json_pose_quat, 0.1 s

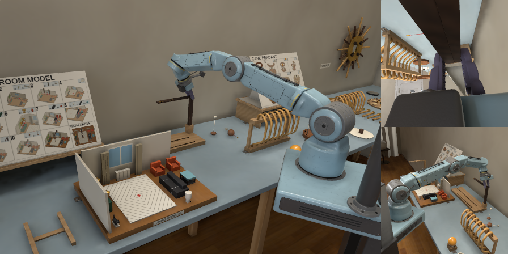R 672 -355 202, -27 -40 -88, 83 -56 0, 21. Base. Camera 176 1079 702, 30 -87 -40, -93 -35 7
{"arm": {"position": [0.672, -0.355, 0.202], "rotation": [0.115, 0.855, 0.456, -0.218], "gripper": 0.021}, "base": [0.000, 0.000, 0.000]}

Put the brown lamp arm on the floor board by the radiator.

{"arm": {"position": [0.673, -0.351, 0.227], "rotation": [0.115, 0.855, 0.456, -0.219], "gripper": 0.000}}
